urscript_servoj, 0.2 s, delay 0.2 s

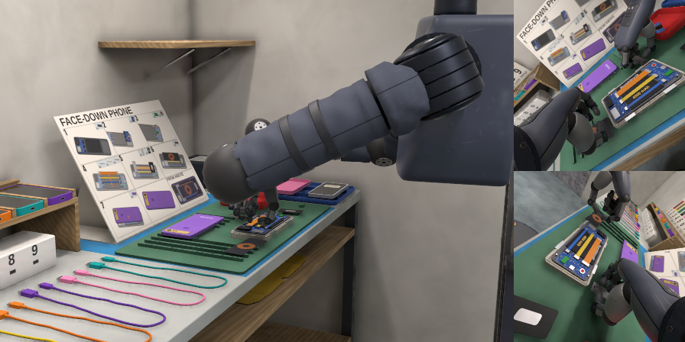R joints 26 42 -23 88 81 -83 -65, 499 -268 852, 0 -1 -100, 15 99 -1, 5, tips 17 33 105, 18 62 106, 6 44 68, -10 40 61, -21 40 55. L joints 63 10 -93 110 23 -91 87, 429 -87 894, 4 -1 -100, -98 22 -4, 4, tips 17 -33 106, 18 -61 108, 7 -43 74, -10 -40 66, -22 -39 59. Torso joints 730. Base. Camera 54 1215 1291, 27 -94 -20, -96 -27 0
servoj([0.4610, 0.7401, -0.4056, 1.5371, 1.4108, -1.4476, -1.1411]) # right
rq_move(243) # right
set_thumb([0.017, 0.033, 0.105]) # right
set_index([0.018, 0.062, 0.106]) # right
set_middle([0.006, 0.044, 0.068]) # right
set_ring([-0.010, 0.040, 0.061]) # right
set_little([-0.021, 0.040, 0.055]) # right
servoj([1.1004, 0.1696, -1.6173, 1.9248, 0.4095, -1.5802, 1.5191]) # left
rq_move(245) # left
set_thumb([0.017, -0.033, 0.106]) # left
set_index([0.018, -0.061, 0.108]) # left
set_middle([0.007, -0.043, 0.074]) # left
set_ring([-0.010, -0.040, 0.066]) # left
set_little([-0.022, -0.039, 0.059]) # left
set_torso([0.730])
set_base([0.000, 0.000, 0.0000])

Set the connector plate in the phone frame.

servoj([0.4751, 0.7517, -0.3988, 1.5599, 1.4221, -1.4677, -1.1166]) # right
rq_move(255) # right
set_thumb([0.017, 0.036, 0.105]) # right
set_index([0.018, 0.059, 0.106]) # right
set_middle([0.006, 0.044, 0.070]) # right
set_ring([-0.010, 0.040, 0.062]) # right
set_little([-0.021, 0.040, 0.056]) # right
rq_move(244) # left
set_index([0.018, -0.060, 0.108]) # left
set_little([-0.021, -0.039, 0.059]) # left
set_base([0.000, 0.000, -0.0002])
